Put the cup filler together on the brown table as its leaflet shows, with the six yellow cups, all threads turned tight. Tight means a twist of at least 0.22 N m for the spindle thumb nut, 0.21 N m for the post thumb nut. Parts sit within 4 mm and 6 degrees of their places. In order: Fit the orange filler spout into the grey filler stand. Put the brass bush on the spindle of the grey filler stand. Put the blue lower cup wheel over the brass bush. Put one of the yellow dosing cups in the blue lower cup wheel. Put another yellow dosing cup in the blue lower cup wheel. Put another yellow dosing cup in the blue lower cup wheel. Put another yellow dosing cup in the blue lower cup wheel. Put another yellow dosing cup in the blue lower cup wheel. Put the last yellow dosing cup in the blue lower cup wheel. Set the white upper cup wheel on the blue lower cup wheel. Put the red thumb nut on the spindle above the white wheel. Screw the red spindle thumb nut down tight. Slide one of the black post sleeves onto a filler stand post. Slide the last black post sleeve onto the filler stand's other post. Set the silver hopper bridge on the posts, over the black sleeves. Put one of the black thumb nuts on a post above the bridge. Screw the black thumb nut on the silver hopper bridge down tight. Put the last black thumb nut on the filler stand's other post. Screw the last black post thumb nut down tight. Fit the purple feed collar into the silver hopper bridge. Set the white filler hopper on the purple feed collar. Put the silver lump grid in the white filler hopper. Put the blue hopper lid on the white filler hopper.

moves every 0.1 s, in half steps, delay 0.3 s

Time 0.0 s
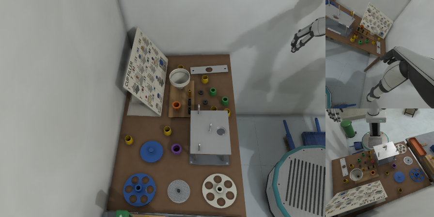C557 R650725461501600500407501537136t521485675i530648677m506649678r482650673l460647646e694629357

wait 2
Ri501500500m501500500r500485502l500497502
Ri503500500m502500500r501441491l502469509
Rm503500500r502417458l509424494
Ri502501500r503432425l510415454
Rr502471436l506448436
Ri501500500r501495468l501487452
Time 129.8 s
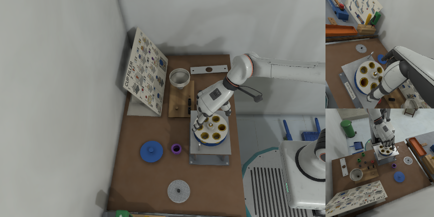C557 R526739385500600501408500460099t521484675i521649676m508562606r486557594l469555585e639649349

R499462526504530498500t500509499i500488500
R499464532504534498500t500509499i500490499
R498466536506536499500t500511500i500488500
R498470536506536499500t500513500i500487500
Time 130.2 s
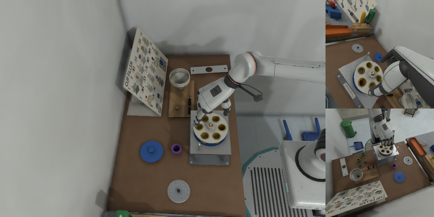C557 R526734388501600502404501471077t521500677i521636678m508562606r486557594l469555585e641649348

R499474534506534499500t500512500i500487500
R499476534506534499500t500510500i500488500
R499476534506534499500t500509500i500488500
R499478534506536499500t500509500i500495500
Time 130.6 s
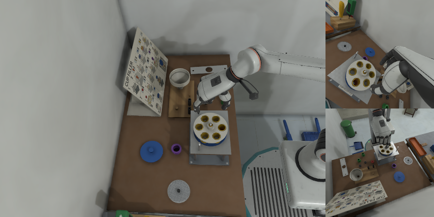C557 R526727395503600504400503497056t521513677i521620678m508562606r486557594l469555585e644649346

R499480534506536499500t500502500i500495500
R499484534506534499500t500503500
R497486534506534499500t500501500m500500499l501500500
R496490536508536497500t500507499i500493499m500500497r500500498l501500498
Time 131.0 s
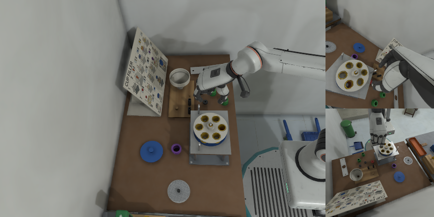C557 R526722403506600506403504525036t521526677i522606678m508562606r486557594l469555585e645649346

R498494538508536497500t500501500i500499500m500501500r499500500l501500500
R498500538506534499500m500500501r500500501
R498506536506534499500r500500501l500500501
R498516536506536497500m500500501
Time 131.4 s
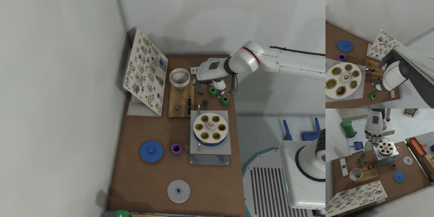C557 R526719411508599508413503550031t521529676i522603678m508561604r486557593l470555584e643649347

R499522534506536497500
R499530528506534497500
R498534524506536497500
R498538520504536496500
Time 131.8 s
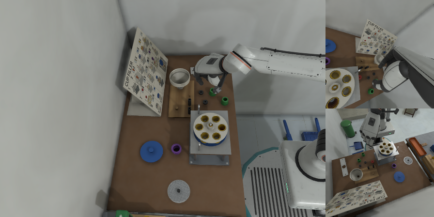C557 R525720419511599509430502572032t521529677i522603678m509561605r486557594l470555585e638649350

R498540518503536494500
R501540514501536492500
R499540512499536494500
R499540512499534494500
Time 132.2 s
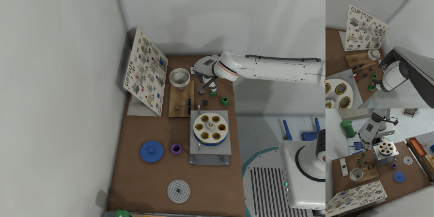C557 R525727425515599508452500588032t521529677i522604678m509561605r486557594l470555585e630650353

R501540510501534494500
R499540508501534494500
R499538508499534494500
R501538508499536494500
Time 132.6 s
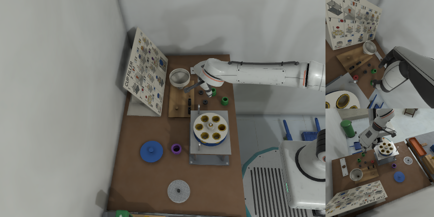C557 R525735427520598502478502597032t521529677i522604678m509561605r486557594l470555585e618652357

R501536506499536494500
R500536504499536494500
R501534506501534494500
R502534504499534494500
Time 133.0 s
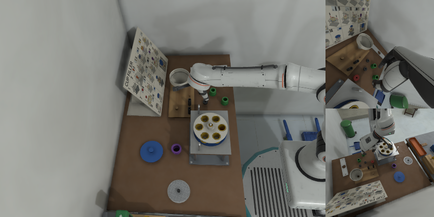C557 R525744429523597496505503600032t521529677i522604678m509561605r486557594l470555585e607656361

R502532504499534494500
R502530504499534494500
R502530502499534494500
R502530502499536494500
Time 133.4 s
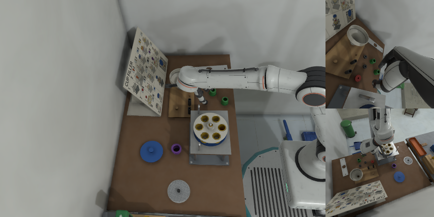C557 R525751430525596490528503596032t521529677i522604678m509561605r486557594l470555585e595662366

R502532502498536496500
R502534502498534496500
R502538502499532494500
R502552500498528496500
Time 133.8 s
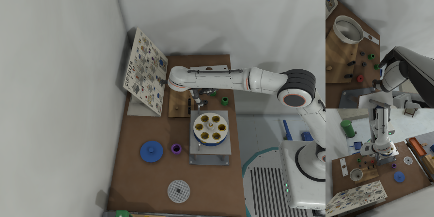C557 R524758430525595481556502583032t521529677i522604678m509561605r486557594l470555585e586670371

R501564494498522498500
R496552483
R490532475500502500500
R494512479
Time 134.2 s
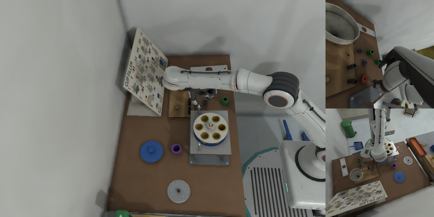C557 R524768430522594475575500566032t521529677i522604678m509561605r486557594l470555585e578679377

hold
hold
hold
R498510500
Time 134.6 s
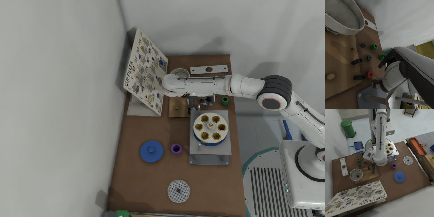C557 R523776426522594473578499562032t521529677i522604678m509561605r486557594l470555585e575683377

R494522499500502502500
R496534498
R500538498
R500534500
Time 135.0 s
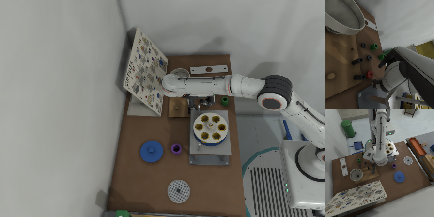C557 R522777426522594474578500563032t521529677i522604678m509561605r486557594l470555585e575683377

R500524500
R502510500
R502502498
hold
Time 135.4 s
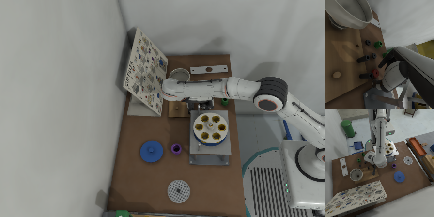C557 R521785426521594473578500562032t521529677i522604678m509561605r486557594l470555585e573687378

hold
R502500500t500501500
R502502500t500505499i500496499m500500499r500500499l500500499
R502506500t500503500i499498500m500500501r499500500l501500500
R502506498t500503500i500498500m500501500r500500499
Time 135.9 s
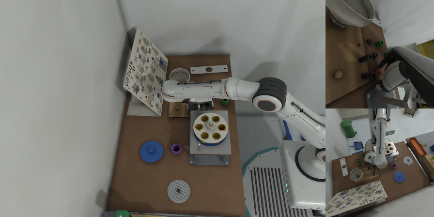C557 R521787426521594473578500562032t521529677i522604678m509561605r486557594l470555585e572687378

R502504498t501507499i501493499m500500497r500500497l501501498
R502498498t501513498i501487498m500500495r500500496l501500496
Rt501513498i501486498m500500495r500500496l501500496
Rt501510498i501490498m500500495r500500496l501501496
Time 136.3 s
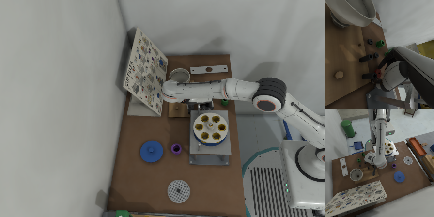C557 R521788426521594473578500562027t521533676i521601678m509561605r485557593l470555585e572687378

Rt500510498i501490498m500500496r500501496l501501496
Ri501490498m500500496r500501496l500501497
Rt500510498i501489498m500500496r500501496l500501497
Rt500490501i499509501m500500504r500500504l500499503
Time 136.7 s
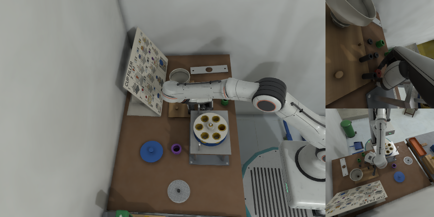C557 R521788426521594473578500562015t522541675i522594677m509562599r486557589l470556580e572687378

Rt500488501i499510501l500499504
Rt500487501i499511501m500500505
Rt500506500i500495500m500501506r500500505l500499504
Rt501517498i501486498m500500501r500500501l501500501
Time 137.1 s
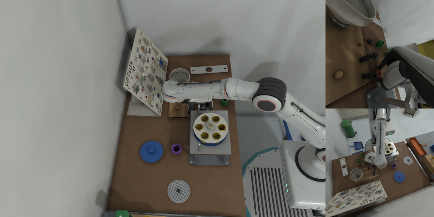C557 R521787426521594473578500562016t521540676i522594677m509561595r486557585l470557577e572687378

Rt500507500i500496500m500500504r500500503l501500503
Rt500503500i500497500
Ri500497500
Rt500508498i501491498m500501497r500501496l500500497
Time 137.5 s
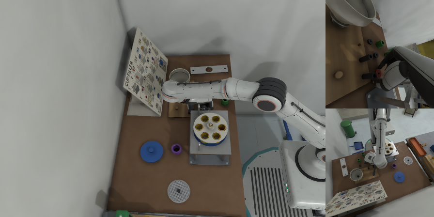C557 R521787426521594473578500562019t522539676i522596678m509562602r486557592l470556582e572687378

Rt500506498i500493498m500500495r500500496l501500496
Rt500505499i500494499r500500496
Rm500500495r499500496l501501496
Rt501506499m500500496r499500496
